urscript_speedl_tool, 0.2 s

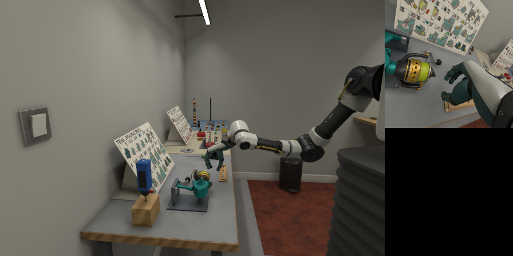R 94 405 987, -7 100 1, -81 -6 58, 29, tips 15 24 125, 24 69 126, 6 67 126, -10 40 66, -21 39 60. Base. Camera 1300, 0 21 98, 100 2 0

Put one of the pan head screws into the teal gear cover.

speedl(in_tool([-0.203, -0.046, 0.049, 0.06, -0.07, -0.47]), a=5)
rq_move(204)
set_thumb([0.000, -0.003, 0.000])
set_index([0.000, -0.010, 0.001])
set_middle([0.000, -0.004, 0.001])
set_ring([0.000, 0.000, 0.000])
set_little([0.000, 0.000, 0.000])
set_base([0.000, 0.000, 0.00])
